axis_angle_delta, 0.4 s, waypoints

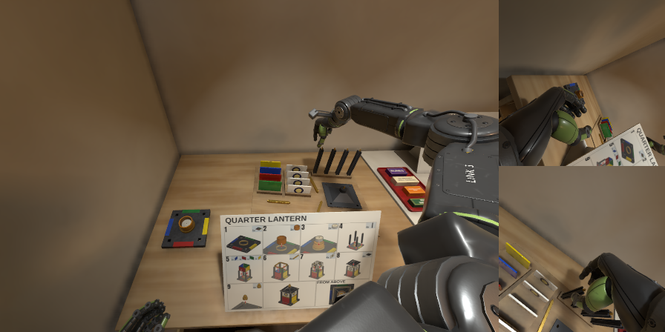R 557 -597 230, 1 1 -100, 92 -40 0, 18, tips 15 24 124, 15 69 126, 6 43 74, -10 40 66, -21 39 60. L 272 99 151, 42 -90 8, -88 -39 26, 26, tips 15 -27 124, 21 -67 125, 4 -67 126, -12 -68 122, -27 -70 109. Base. Camera 95 -40 680, 67 -34 -66, -45 -89 0

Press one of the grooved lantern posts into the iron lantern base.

right position: 0.2 -4.7 -0.7; rotation: -0.03 -0.01 -1.00 8.8; gripper: 1.7; thumb: 0.0 0.0 0.0; index: 0.0 0.0 0.0; middle: 0.0 0.0 0.0; ring: 0.0 0.0 0.0; little: 0.0 0.0 0.0
left position: 0.0 0.0 0.0; gripper: 2.5; thumb: 0.0 0.0 0.0; index: 0.0 0.0 0.0; middle: 0.0 0.0 0.0; ring: 0.0 0.1 0.0; little: 0.0 0.0 0.0
base: 0.0 0.0 0.0
